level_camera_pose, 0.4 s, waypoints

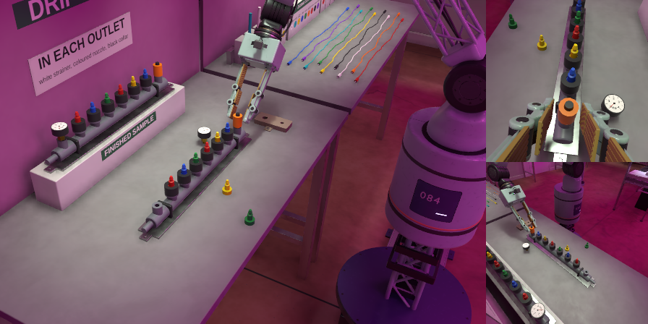R 26 812 1374, -30 75 -59, -89 0 46, 42. Base. Camera 919, 2 59 81, 100 -4 0
R506703594470575441411500546042 B500500500

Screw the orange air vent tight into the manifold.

R505703592488597477411500546042
